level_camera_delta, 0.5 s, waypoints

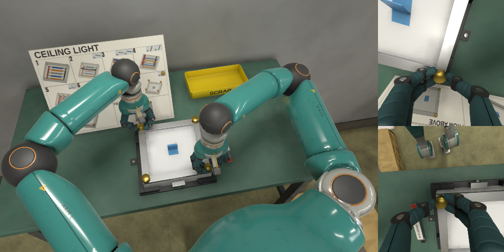R 66 665 334, 1 100 1, -98 1 -18, 15, tips 0 -18 145, 12 13 146, -12 15 146. L -156 667 483, 0 100 1, -92 1 -39, 15, tips 0 16 145, 12 -16 146, -12 -16 146. Base. Camera 738, 1 81 59, 100 -1 0

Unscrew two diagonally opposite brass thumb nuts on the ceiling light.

R500498499501483500506t500497500i500504500m500504500 L501498500499483500505t500504500i500497500m500497500 B500500500
